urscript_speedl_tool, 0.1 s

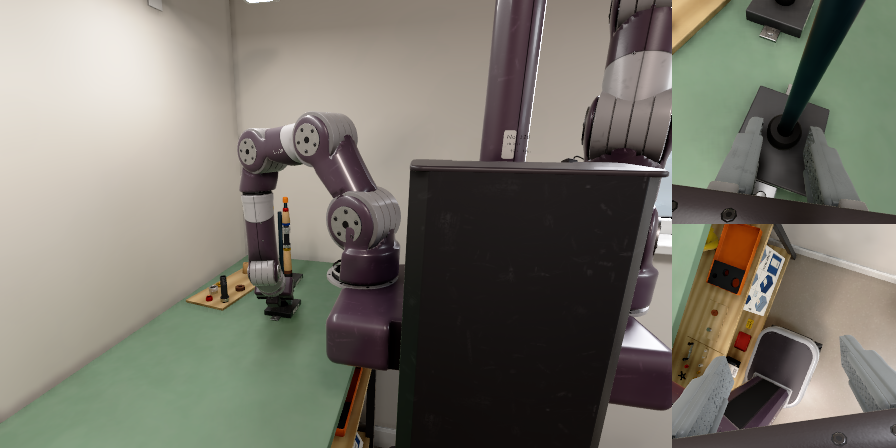R 472 216 739, -30 90 32, 93 20 31, 94. L -154 461 926, 4 68 73, 100 0 -6, 38. Base. Camera 504, 0 25 97, 100 0 0

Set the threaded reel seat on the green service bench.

speedl(in_tool([-0.005, -0.003, -0.003, 0.00, 0.00, 0.00]), a=5) # right
rq_move(0) # right
speedl(in_tool([0.004, -0.067, -0.153, 0.18, 0.00, -0.15]), a=5) # left
rq_move(153) # left
set_base([0.000, 0.000, 0.00])
